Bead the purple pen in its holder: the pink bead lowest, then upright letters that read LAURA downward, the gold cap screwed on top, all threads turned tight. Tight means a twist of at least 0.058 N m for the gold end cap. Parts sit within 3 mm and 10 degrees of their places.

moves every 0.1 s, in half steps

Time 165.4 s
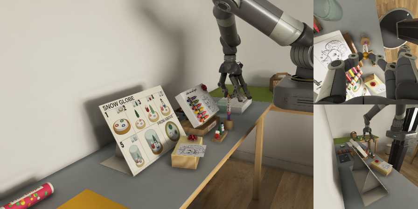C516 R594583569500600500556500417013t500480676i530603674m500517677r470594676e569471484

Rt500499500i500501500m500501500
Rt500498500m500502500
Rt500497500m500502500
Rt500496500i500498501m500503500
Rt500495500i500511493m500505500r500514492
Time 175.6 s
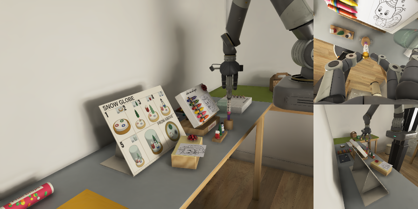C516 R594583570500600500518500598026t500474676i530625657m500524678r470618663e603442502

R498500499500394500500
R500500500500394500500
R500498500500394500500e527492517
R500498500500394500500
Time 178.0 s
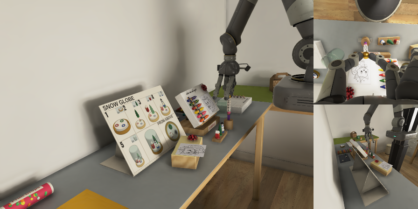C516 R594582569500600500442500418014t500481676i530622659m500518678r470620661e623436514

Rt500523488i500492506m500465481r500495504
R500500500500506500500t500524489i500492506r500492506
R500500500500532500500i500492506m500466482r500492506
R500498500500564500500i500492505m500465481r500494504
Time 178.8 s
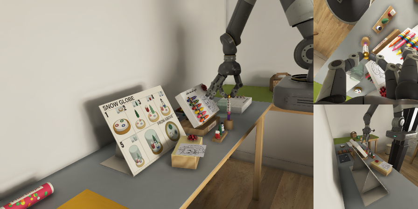C516 R594583569500600500400500499013t500482675i530603673m500517677r470606671e619437512

R502500501500606500500i500492504r500496502
R500500500500606500500r500496502e471506482
R500500500500606500500r500495502
R500500500500606500500i500498501
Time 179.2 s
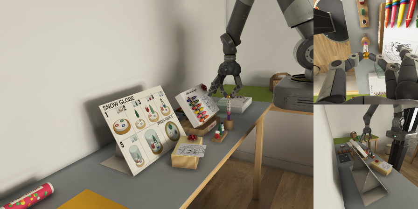C516 R594583570500600500431500572013t500482675i530596676m500517677r470600674e614438509

R502500501500606500500r500496502
R502500501498606499500r500496502
R501500498498606499500e460514477
R500500500500606500500
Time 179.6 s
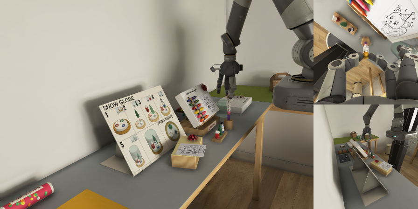C516 R594583570500600500505500600013t500482675i530595676m500517677r470596676e607440505

R500500497500606500500
R501500498500606500500
R500500500500606500500
R500500500500606500500e444534468
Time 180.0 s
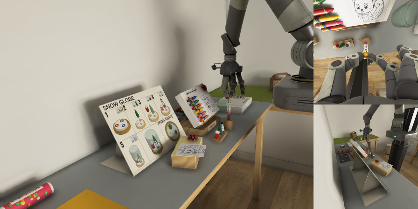C516 R594583570500600500576500565013t500482675i530595676m500517677r470595676e597445499

R501500498500606500500
R501500498500606500500
R501500498500608500500
R500500500500606500500
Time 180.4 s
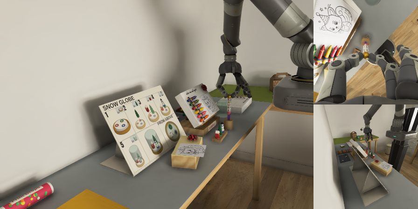C516 R595583570500600500599500488013t500481675i530595676m500517677r470595676e584454491

R498500499500606500500
R500500500500604500500
R501500498500592500500
R501500498500574500500
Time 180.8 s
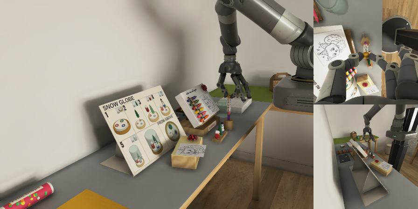C516 R594583569500600500566500424013t500481675i530595676m500517677r470595676e572467485

R500500500500542500500
R500500500
hold
hold
hold
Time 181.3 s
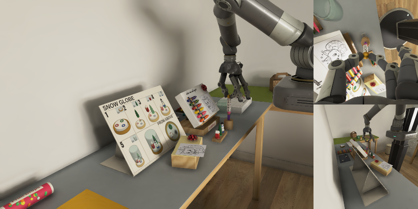C516 R594583569500600500556500417013t500481675i530595676m500517677r470595676e570470484

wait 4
Rt500512495m500481492
Rt500499500m500499500
Rt500498500m500501500
Rt500498500m500502500
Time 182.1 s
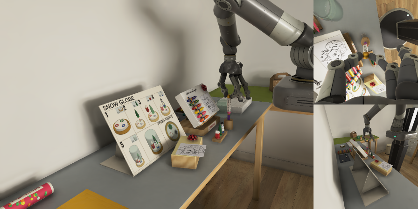C516 R594583569500600500557500418016t500479676i530595676m500519678r470595676e570470484

Rt500497500m500503500
Rm500504500
Rt500498500m500503500
hold
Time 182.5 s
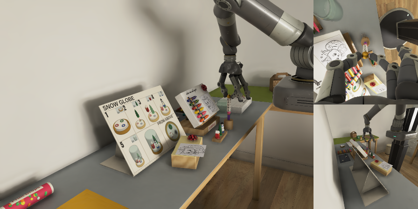C516 R594583569500600500556500417023t500476676i530595676m500522678r470595676e570470484

hold
hold
Rt500499500i500513493r500513493
Ri500519489m500501500r500519489
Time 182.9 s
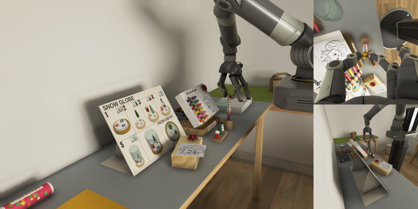C516 R594583569500600500556500417024t500476676i530598675m500523678r470598675e570470484

Rt500498500i500519488r500523486
Ri500516489r500516489
Ri500512491r500511492
R500490500t500492500i500508494m500508500r500506495
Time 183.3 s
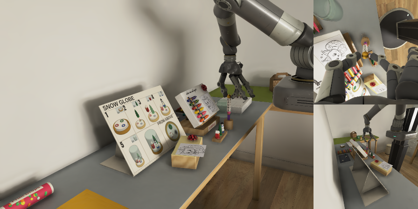C516 R594583569500600500556500417026t500474676i530620661m500524678r470622660e570470484

R500474500t500483500i500504496m500517500
R503450502i500502498r500502498
R510426507
R521416512r500501499
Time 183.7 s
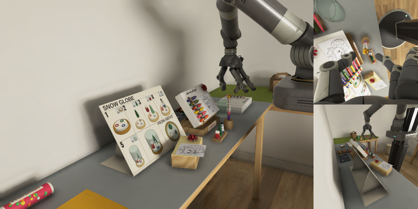C516 R595572570500600501557500418057t500459676i530621660m500539678r470623659e574465481

R534418522r500503497
R534430524
R528448520
R516468512
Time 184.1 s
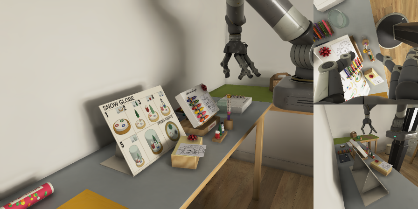C516 R602557574500600500556500417060t500457676i530621660m500540678r470623659e581458482

R507488505
hold
hold
hold
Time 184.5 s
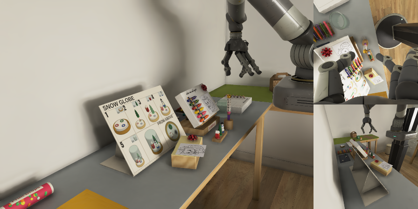C516 R603555575500600500556500417060t500457676i530621660m500540678r470622659e581457483

hold
hold
hold
hold
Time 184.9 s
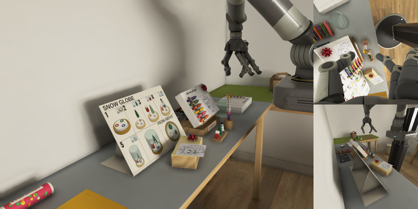C516 R603555575500600500556500417060t500457676i530621660m500540678r470622659e581457483

hold
hold
hold
hold
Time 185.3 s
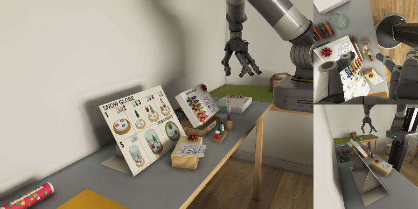C516 R603555575500600500556500417060t500457676i530621660m500540678r470622659e581457483

done
